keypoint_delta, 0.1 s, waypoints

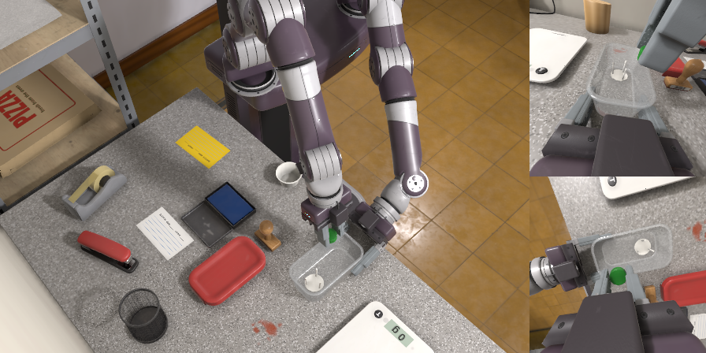R 73 1127 646, 10 99 -12, -78 0 -63, 29. L 101 1215 637, -71 34 -62, -66 0 75, 77. Camera 1233, -5 82 58, 100 6 0

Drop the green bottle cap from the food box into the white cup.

R485489544490501505491503519 L500501501507500492495499507
